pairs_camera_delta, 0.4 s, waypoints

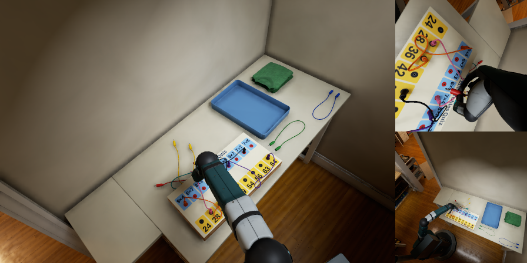R 52 168 1060, 49 -1 87, -77 47 43, 1, tips 16 34 107, 20 56 109, 7 45 63. Base. Camera 1098, -8 -61 -79

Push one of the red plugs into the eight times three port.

position x=-24 y=+6 z=-8 rotation rx=+20.6 ry=-9.1 rz=+16.6 grip=-1 thumb thumb_x=+4 thumb_y=+20 thumb_z=-12 index index_x=+3 index_y=-18 index_z=-13 middle middle_x=+0 middle_y=+0 middle_z=+0 | base forward=+0 left=+0 turn_left=+0.0
